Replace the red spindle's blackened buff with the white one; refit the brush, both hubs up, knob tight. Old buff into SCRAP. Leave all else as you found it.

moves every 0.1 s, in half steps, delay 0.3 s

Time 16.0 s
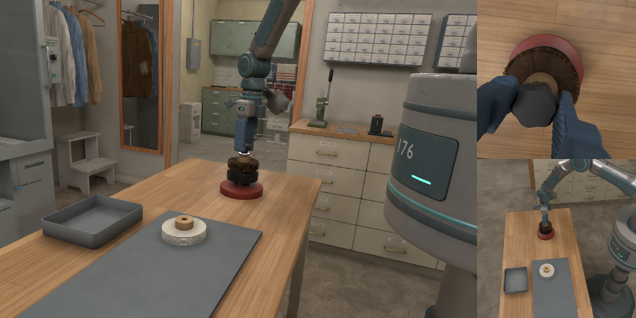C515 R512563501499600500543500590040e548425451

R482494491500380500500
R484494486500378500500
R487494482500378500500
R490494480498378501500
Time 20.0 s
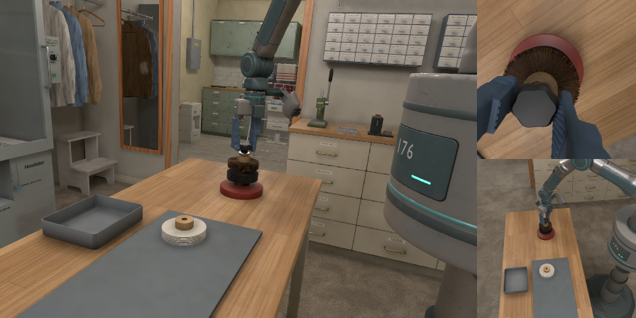C515 R515563498500600500593500537041e548422451

R511496486502558499500
R508496480501590502500
R506496475501610502500
R499498474500618500500
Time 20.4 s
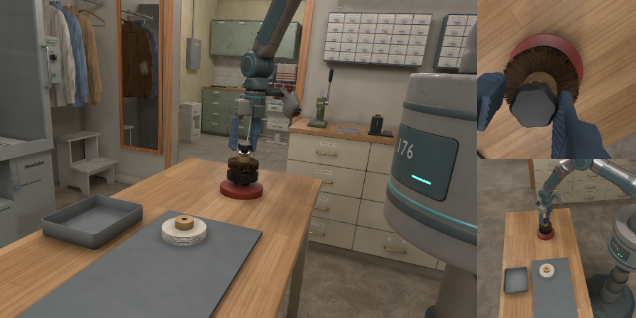C515 R515563498500600500595500532051e548422451

R492496475500620500500
R487498477500622500500
R482496482500622500500
R480496485499622503500
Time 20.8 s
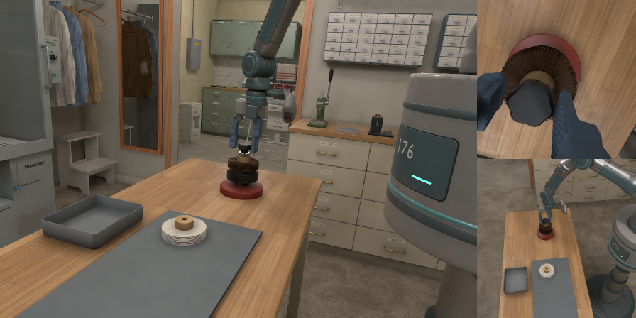C515 R516563494500600501592500461051e547420449

R478496491501622502500
R477498498501622502500
R477498502501622502500
R479496508501622502500
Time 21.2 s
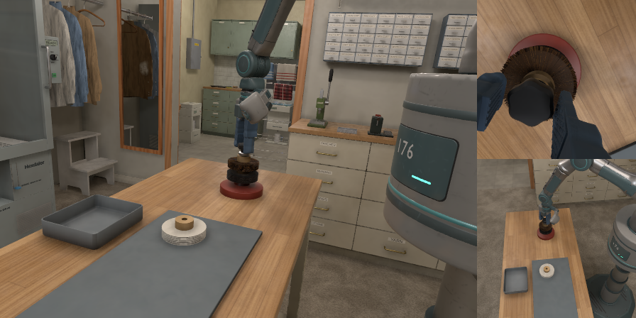C515 R512563491501600500531500405051e545420447

R481496511501622502500
R486496516501620502500
R489498519501620502500
R493496523501622502500
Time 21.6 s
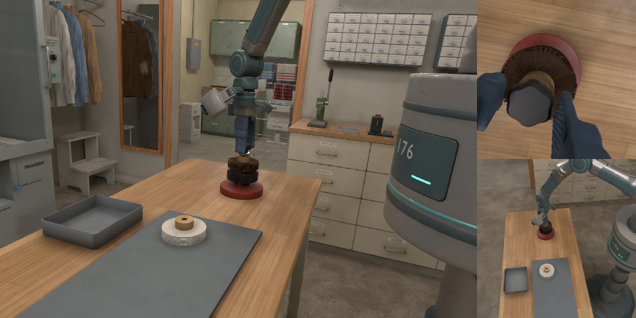C515 R507563491501600500448500415051e543422447

R500498522500622500500
R505496524502622499500
R509496522503622501500
R514496520503622501500
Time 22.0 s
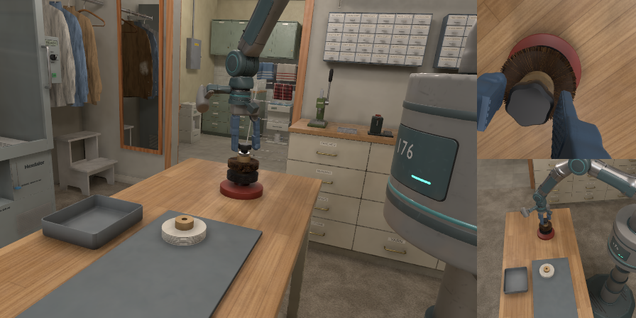C515 R504563495500600499401500484051e543425448

R519498517503620501500
R524498513500620500500
R526496507500622500500
R528496502502622499500
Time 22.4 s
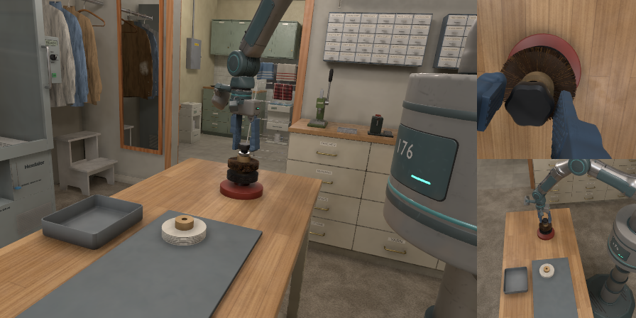C515 R505563500500600499424500564051e544427450

R528496498502620499500
R525496492500610500500
R520496490500596500500
R513498489500564500500
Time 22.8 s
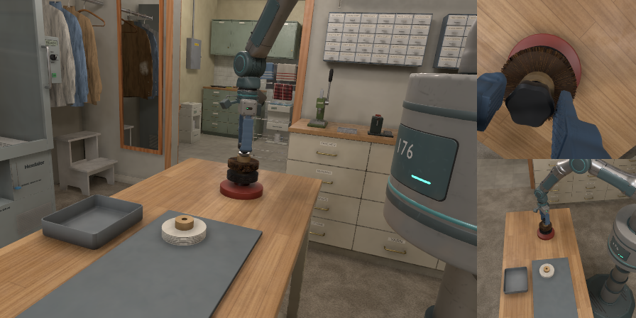C515 R510563503499600500499500600051e547426451

R502498490500528500479
R498496492500506500500
R499496494
hold
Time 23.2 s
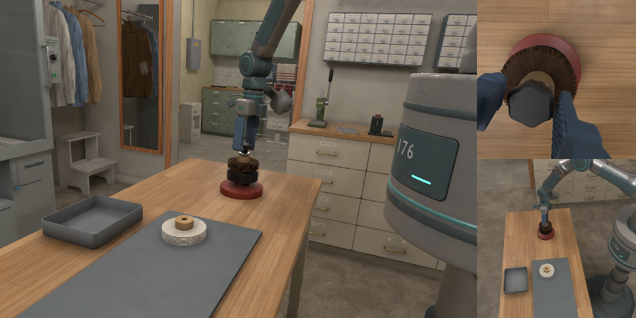C515 R514563501499600500561500579051e548424452

R503496496500498500500
R499496498500476500500
R494496501500442500500
R487496502500410500500
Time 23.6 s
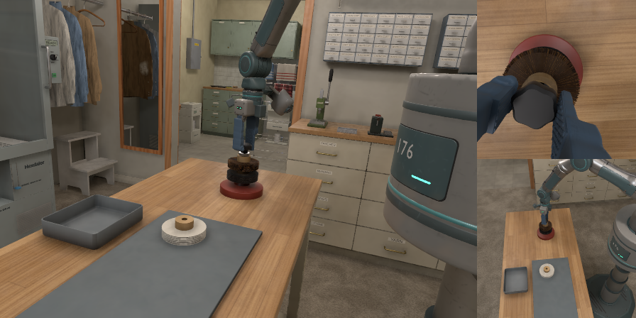C515 R513563501499600500563500578040e548424451

R485496501500390500500
R483496497500380500500
R481496494500378500500
R483496488500378500500
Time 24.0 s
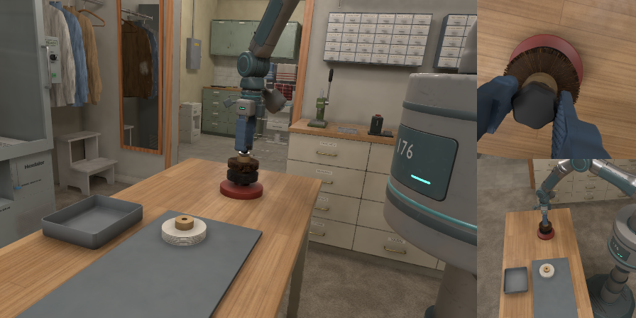C515 R512563501500600500533500595040e547425451

R484496486500378500500
R489494481498378501500
R492494479498376501500
R496494478497378499500
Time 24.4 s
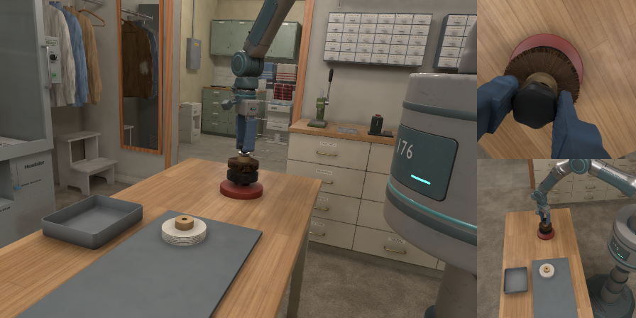C515 R507563501500600500451500587040e545426450

R500494478497378499500
R505494478497378499500
R507494479499378498500
R513494480499378498500
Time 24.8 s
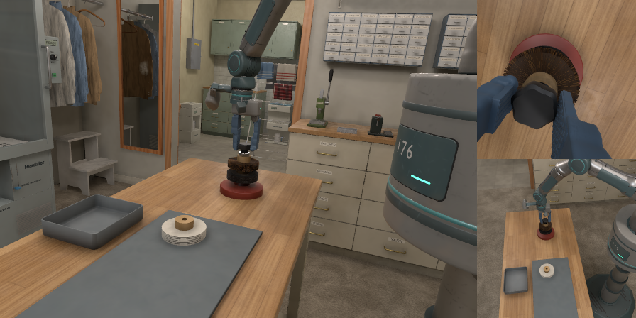C515 R505563497500600500402500519040e544425448

R516494483499378498500
R518494487499378498500
R520494490501380497500
R522494496501378497500
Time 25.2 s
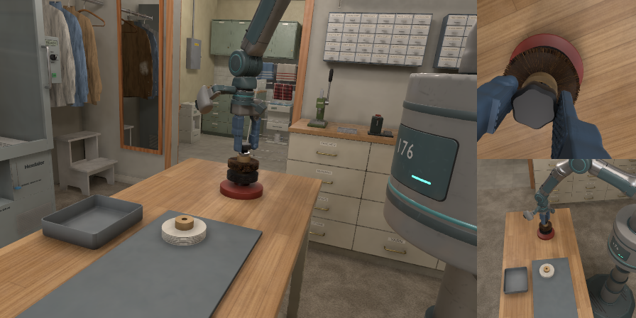C515 R506563493499600500421500438040e543423447

R521494498501378497500
R521492503501378497500
R520492508501378497500
R517492512501378497500
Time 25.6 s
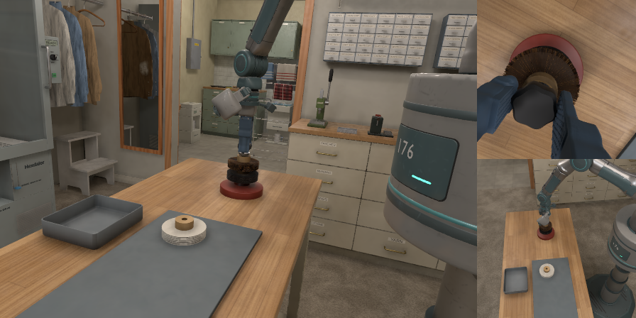C515 R510563491499600500495500400040e545421447

R513492514502378499500
R510492515502378499500
R506492517502378499500
R502492517502388499500
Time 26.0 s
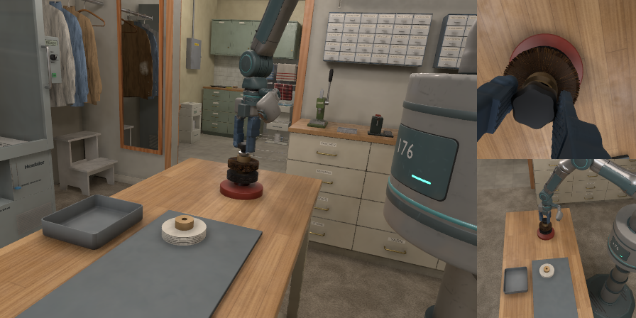C515 R514563493500600499573500431040e547420449

R500492513503404501500
R499492507503436501500
R501492502503470501500
hold
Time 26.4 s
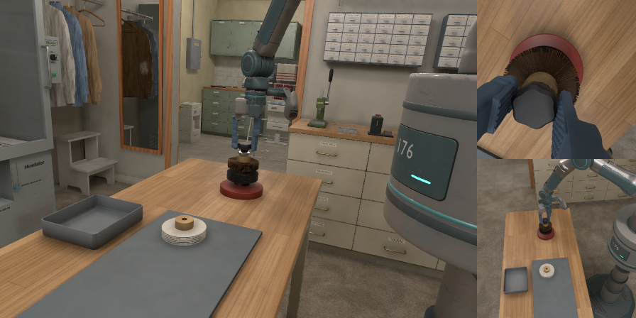C515 R515563497500600499600500508040e548421450

hold
R504496498
hold
hold
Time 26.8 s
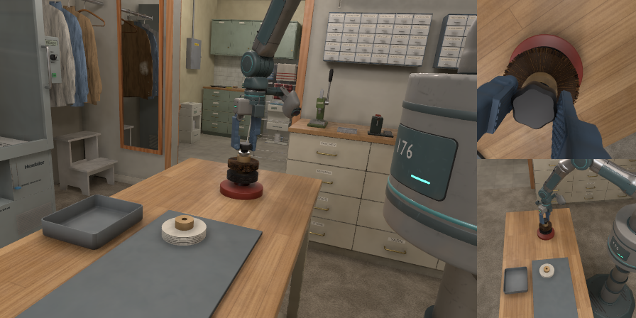C515 R515563499500600500593500536040e548422451

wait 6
R504496498500500500511
hold
hold
hold
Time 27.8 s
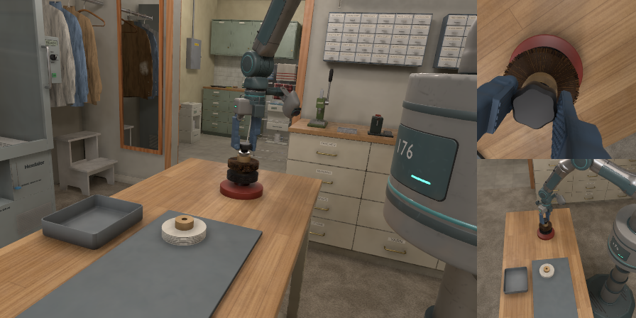C515 R515563499500600500593500536040e548422451

R502498495500512500500
R508498489500544500500
R510498484500576500500
R507496477502602499500
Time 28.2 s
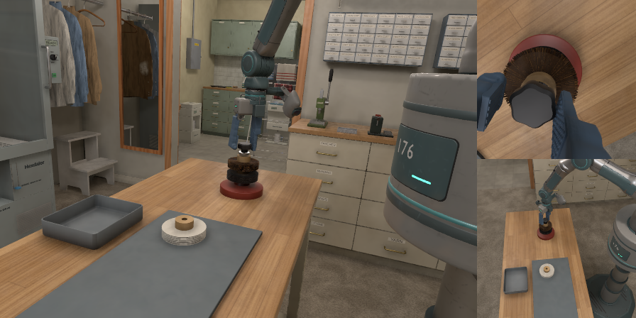C515 R515562499500600500593500536051e548422451

R500496473500616500500
R493496472500622500500
R490498478501622502500
R484498481500620500500
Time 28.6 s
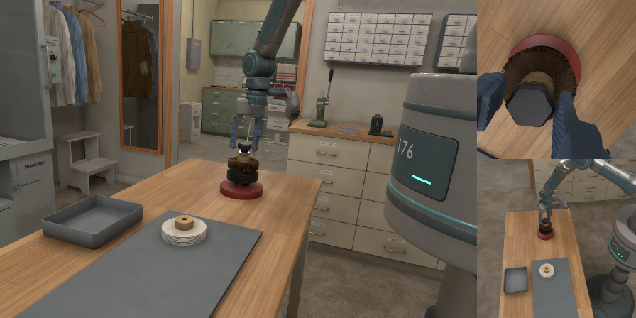C515 R516563496500600500600500490051e548420450

R481498485500622500500
R479496488501622502500
R477496493501622502500
R476496501501622502500
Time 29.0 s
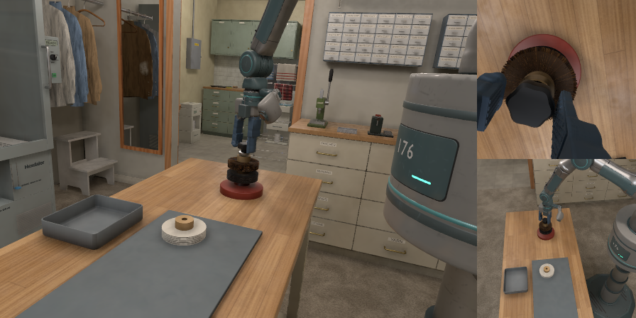C515 R514563492501600500558500418051e546419448

R477496507501622502500
R480498510501620502500
R485498514501620502500
R488498517501622502500
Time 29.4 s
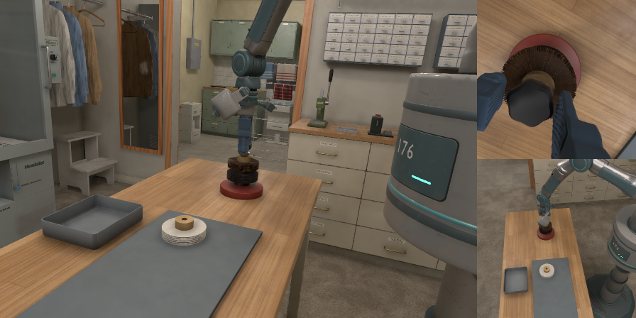C515 R508562491501600500475500403051e543421447

R493496521501622502500
R498496523501622502500
R502496523503622501500
R507496523502622499500
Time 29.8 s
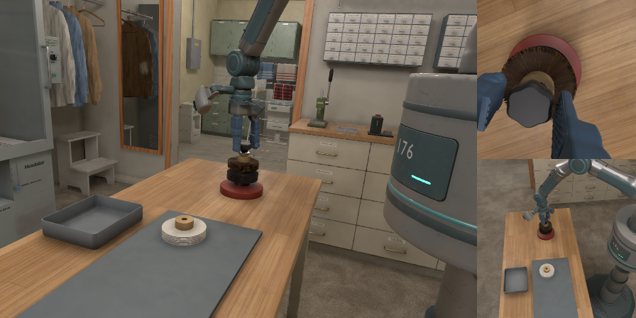C515 R505563494500600499411500455051e543424447

R512496521502620499500
R518498518501620502500
R522496514503622501500
R525496510502622499500
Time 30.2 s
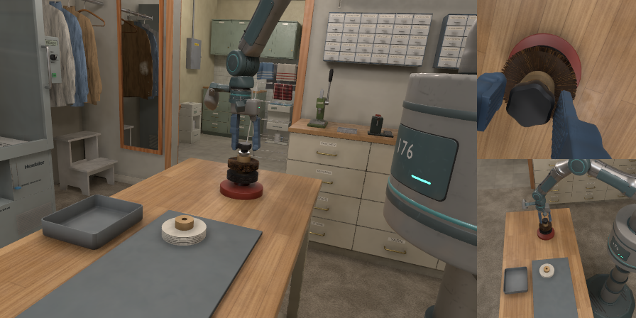C515 R504562499500600499408500539051e544427449

R527496505500620500500
R527498500500620500500
R527496496500616500500
R522496491502604499500
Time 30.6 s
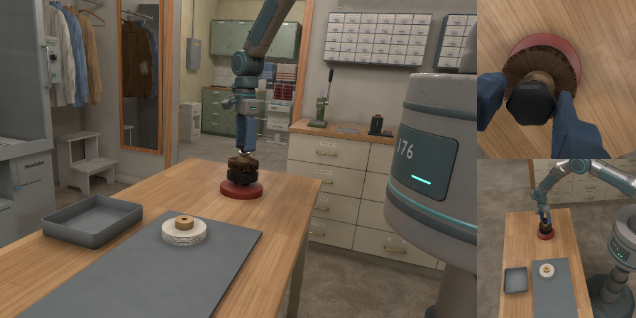C515 R508562502500600500469500595051e546426451

R516496488502578499500
R506498488500542500500
R499498489500514500479
hold
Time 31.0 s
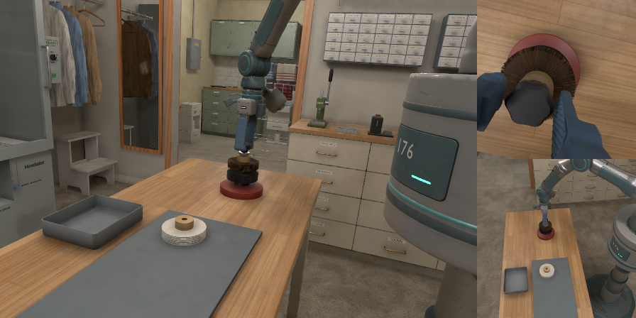C515 R513562502499600500547500588051e548424452

hold
R501496497
hold
hold
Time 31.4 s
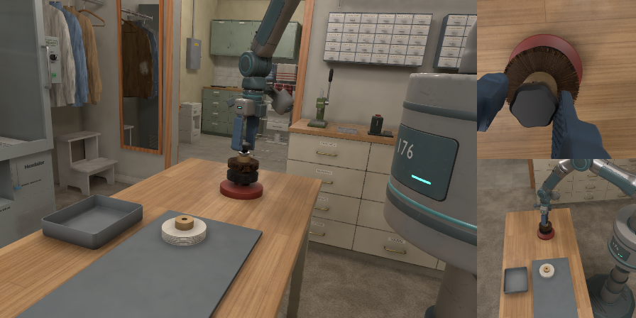C515 R513563501500600501563500577042e548423451

R500496500500486500500
R495496503500456500500
R490496503500424500500
R486496503500398500500
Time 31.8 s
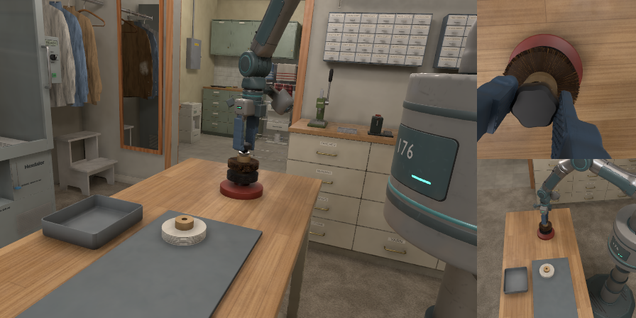C515 R513563501500600501563500578040e548423451

R482494500498386501500
R482494495498380501500
R482494491498378501500
R484494486498378501500
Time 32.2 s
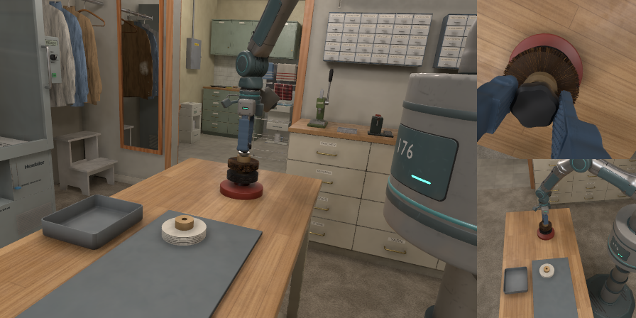C515 R511563502500600500510500599040e547425451

R487494482497380499500
R490494480497380499500
R494494478497378499500
R498494477499378498500
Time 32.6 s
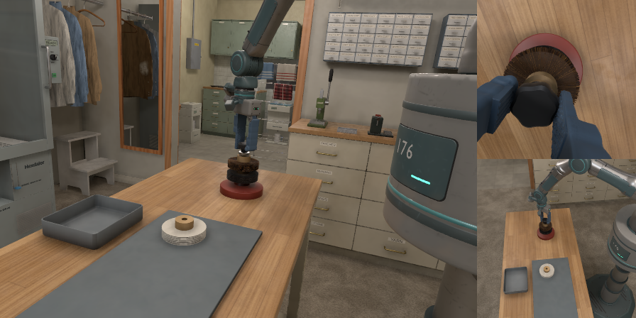C515 R507563500500600500431499573040e545426450

R502494477499378498500
R507494477499380498500
R512494479498378496500
R515492481498378496500
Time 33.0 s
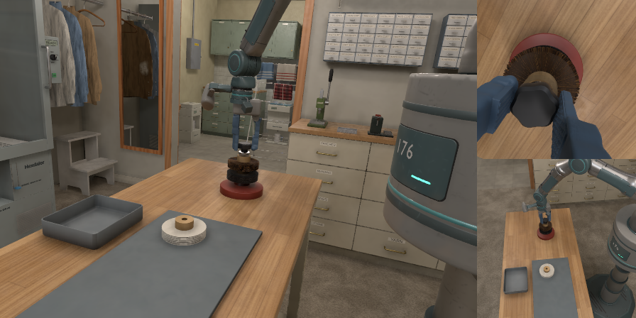C515 R505562496499600500400499496040e544425448

R519492484501378497500
R521492488501378497500
R523492493501378497500
R523492498501378497500
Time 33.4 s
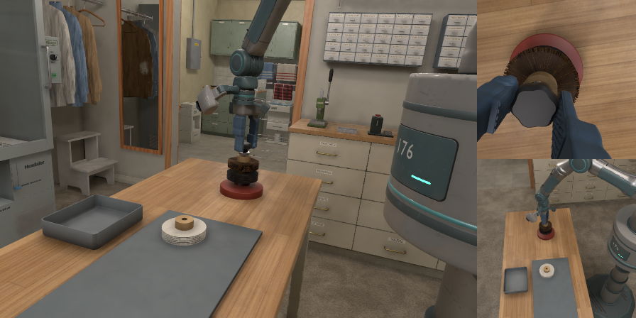C515 R507562493499600500438499422040e544422447

R523492502501378497500
R521492507501378497500
R519492511504380498500
R516492514504380498500
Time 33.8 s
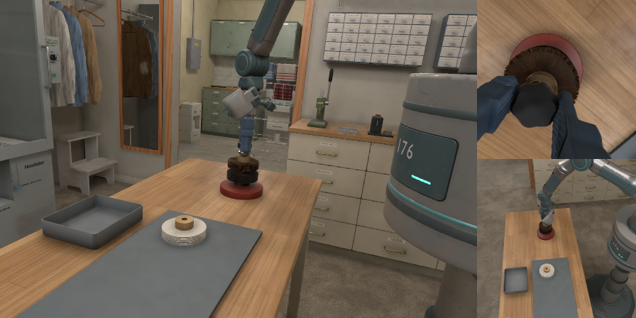C515 R511562492499600499519499402040e545420448

R512492516504378498500
R509490518502378499500
R504490518502384499500
R501490515503398501500
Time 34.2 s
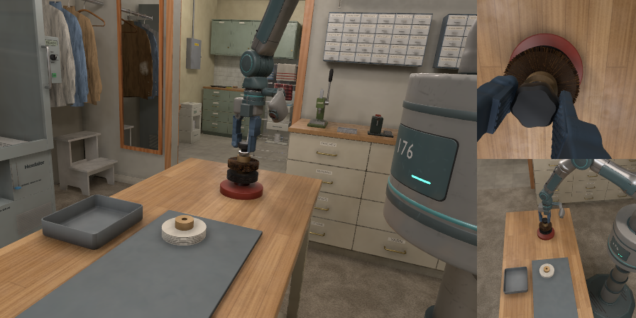C515 R515562494500600499587500450040e547420449

R499490512503422501500
R500490504503458501500
R500490500503486501500
hold
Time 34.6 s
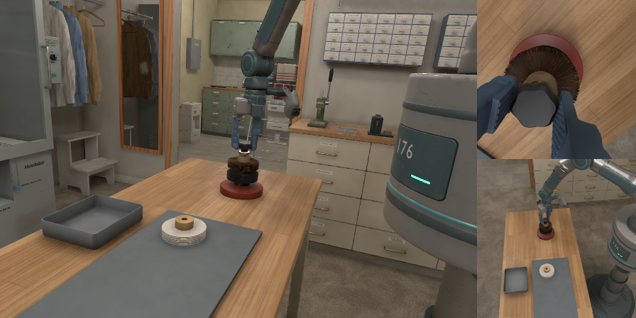C515 R515562498500600500597500525040e548421450

hold
R503496496500500500500
hold
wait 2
R503496496500500500511
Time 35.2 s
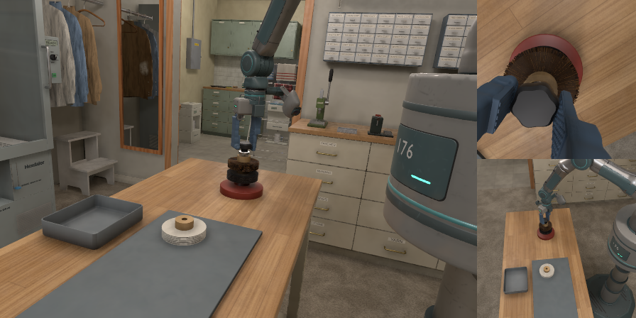C515 R515562498500600500593500536040e548421451

hold
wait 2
R503498496500508500500
R507498492500536500500
R511496486501566502500
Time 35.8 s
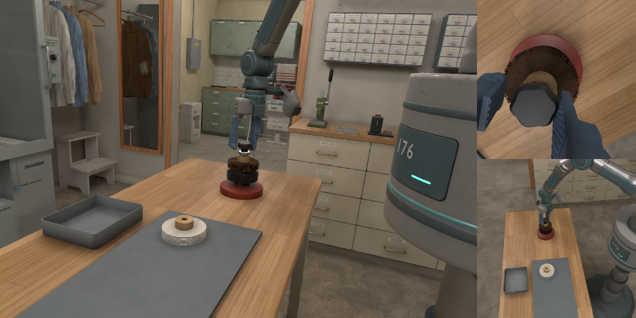C515 R515562498500600500593500536051e548421451

R508496480501592502500
R502496477500606500500
R495498476500612500500
R491496478500614500500
